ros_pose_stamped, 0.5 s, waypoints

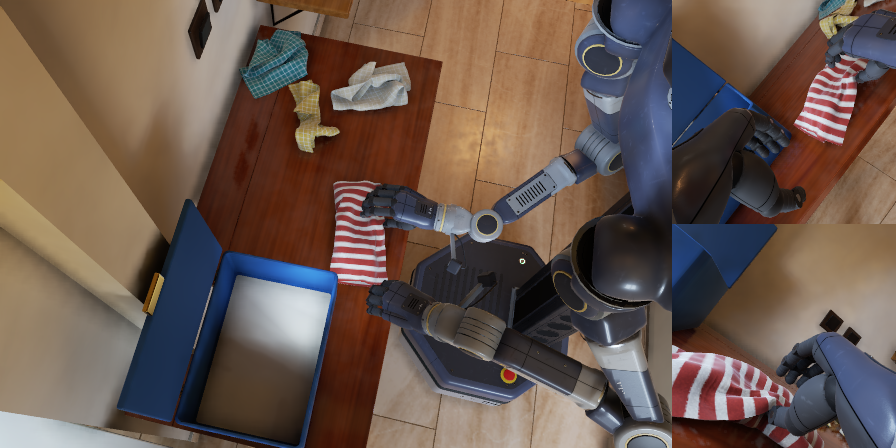R 414 36 52, 76 0 -64, 64 0 76, 32, tips 15 22 124, 21 71 125, 4 69 125, -13 70 121, -28 71 109. L 329 232 109, 13 -5 -99, -92 38 -14, 52, tips 15 -13 124, 21 -80 126, 4 -80 125, -12 -81 121, -28 -83 110. Base. Camera 402 538 1233, 7 -37 -93, -97 -23 2
right_pose: {position: {x: 0.4136, y: 0.0358, z: 0.0521}, orientation: {x: 0.640, y: 0.642, z: 0.296, w: 0.300}}
right_gripper: {position: 0.0324}
right_thumb: {thumb_x: 0.0152, thumb_y: 0.0222, thumb_z: 0.1243}
right_index: {index_x: 0.0209, index_y: 0.0706, index_z: 0.1251}
right_middle: {middle_x: 0.0042, middle_y: 0.0687, middle_z: 0.1252}
right_ring: {ring_x: -0.0127, ring_y: 0.0696, ring_z: 0.1215}
right_little: {little_x: -0.0280, little_y: 0.0714, little_z: 0.1092}
left_pose: {position: {x: 0.3292, y: 0.2318, z: 0.1087}, orientation: {x: -0.556, y: 0.828, z: -0.056, w: 0.040}}
left_gripper: {position: 0.0518}
left_thumb: {thumb_x: 0.0153, thumb_y: -0.0133, thumb_z: 0.1244}
left_index: {index_x: 0.0210, index_y: -0.0800, index_z: 0.1256}
left_middle: {middle_x: 0.0037, middle_y: -0.0803, middle_z: 0.1254}
left_ring: {ring_x: -0.0125, ring_y: -0.0814, ring_z: 0.1213}
left_little: {little_x: -0.0278, little_y: -0.0833, little_z: 0.1095}
base: {forward: 0.0000, left: 0.0000, turn_left: 0.000}

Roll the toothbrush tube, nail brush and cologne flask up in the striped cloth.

right_pose: {position: {x: 0.4131, y: 0.0353, z: 0.0490}, orientation: {x: 0.650, y: 0.652, z: 0.274, w: 0.278}}
right_gripper: {position: 0.0174}
right_thumb: {thumb_x: 0.0152, thumb_y: 0.0300, thumb_z: 0.1244}
right_index: {index_x: 0.0209, index_y: 0.0629, index_z: 0.1251}
right_middle: {middle_x: 0.0042, middle_y: 0.0591, middle_z: 0.1252}
right_ring: {ring_x: -0.0127, ring_y: 0.0600, ring_z: 0.1215}
right_little: {little_x: -0.0276, little_y: 0.0618, little_z: 0.1092}
left_pose: {position: {x: 0.3291, y: 0.2319, z: 0.1086}, orientation: {x: -0.556, y: 0.828, z: -0.056, w: 0.040}}
left_gripper: {position: 0.0520}
left_thumb: {thumb_x: 0.0153, thumb_y: -0.0138, thumb_z: 0.1245}
left_index: {index_x: 0.0210, index_y: -0.0798, index_z: 0.1257}
left_middle: {middle_x: 0.0037, middle_y: -0.0801, middle_z: 0.1255}
left_ring: {ring_x: -0.0125, ring_y: -0.0812, ring_z: 0.1213}
left_little: {little_x: -0.0278, little_y: -0.0839, little_z: 0.1094}
base: {forward: -0.0001, left: 0.0000, turn_left: 0.000}
